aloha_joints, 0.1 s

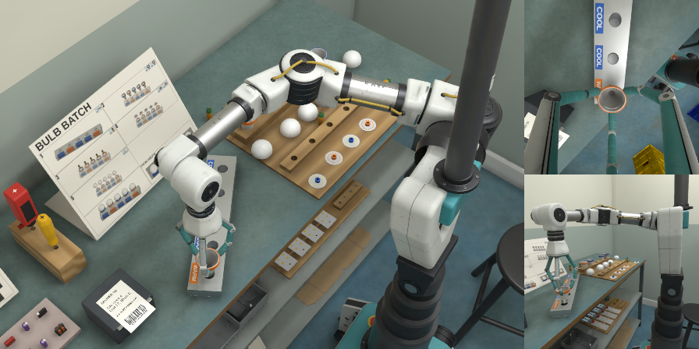R joints 102 -15 -93 68 -82 88 79, 420 287 102, 0 0 -100, -100 -7 0, 50, tips 0 -30 199, 27 16 199, -28 17 199. Torso joints 292. Base. Camera -160 900 1488, 35 -50 -79, -82 -57 0
[1.773, -0.268, -1.620, 1.181, -1.436, 1.543, 1.376, 0.29, 0.000, -0.030, 0.199, 0.027, 0.016, 0.199, -0.028, 0.017, 0.199, 0.292, 0.000, 0.000, 0.000]

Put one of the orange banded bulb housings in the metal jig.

[1.755, -0.270, -1.635, 1.181, -1.449, 1.525, 1.378, 0.20, 0.000, -0.016, 0.196, 0.006, 0.004, 0.192, -0.006, 0.005, 0.193, 0.292, 0.000, 0.000, 0.000]
